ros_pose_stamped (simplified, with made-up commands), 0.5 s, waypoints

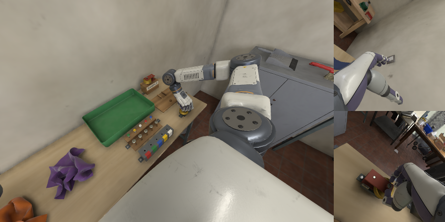R 333 -467 58, 0 0 -100, -100 -9 0, 10, tips 18 29 107, 18 65 108, 7 43 74, -10 40 66, -21 39 60. L 468 480 592, 98 19 9, 16 -94 29, 96, tips 15 12 123, 21 -106 124, 4 -106 125, -13 -107 122, -28 -104 102. Base. Head -47 51. Camera 102 -56 594, 43 -47 -77, -73 -68 0
right_pose: {position: {x: 0.3328, y: -0.4669, z: 0.0579}, orientation: {x: -0.737, y: 0.676, z: -0.001, w: 0.002}}
right_gripper: {position: 0.0099}
right_thumb: {thumb_x: 0.0176, thumb_y: 0.0292, thumb_z: 0.1069}
right_index: {index_x: 0.0176, index_y: 0.0647, index_z: 0.1080}
right_middle: {middle_x: 0.0066, middle_y: 0.0435, middle_z: 0.0738}
right_ring: {ring_x: -0.0098, ring_y: 0.0401, ring_z: 0.0657}
right_little: {little_x: -0.0215, little_y: 0.0387, little_z: 0.0596}
left_pose: {position: {x: 0.4676, y: 0.4802, z: 0.5918}, orientation: {x: 0.654, y: 0.164, z: 0.738, w: 0.038}}
left_gripper: {position: 0.0960}
left_thumb: {thumb_x: 0.0150, thumb_y: 0.0120, thumb_z: 0.1231}
left_index: {index_x: 0.0211, index_y: -0.1057, index_z: 0.1242}
left_middle: {middle_x: 0.0040, middle_y: -0.1063, middle_z: 0.1253}
left_ring: {ring_x: -0.0125, ring_y: -0.1069, ring_z: 0.1216}
left_little: {little_x: -0.0281, little_y: -0.1044, little_z: 0.1022}
base: {forward: 0.0000, left: 0.0000, turn_left: 0.000}
head: {pan: -0.824, tilt: 0.884}

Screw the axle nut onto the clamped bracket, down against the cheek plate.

right_pose: {position: {x: 0.3329, y: -0.4672, z: 0.0574}, orientation: {x: -0.735, y: 0.678, z: -0.002, w: 0.002}}
right_gripper: {position: 0.0025}
right_thumb: {thumb_x: 0.0176, thumb_y: 0.0342, thumb_z: 0.1069}
right_index: {index_x: 0.0186, index_y: 0.0597, index_z: 0.1080}
right_middle: {middle_x: 0.0066, middle_y: 0.0439, middle_z: 0.0734}
right_little: {little_x: -0.0208, little_y: 0.0396, little_z: 0.0591}
left_pose: {position: {x: 0.4679, y: 0.4803, z: 0.5917}, orientation: {x: 0.654, y: 0.164, z: 0.738, w: 0.038}}
base: {forward: 0.0000, left: -0.0003, turn_left: 0.000}
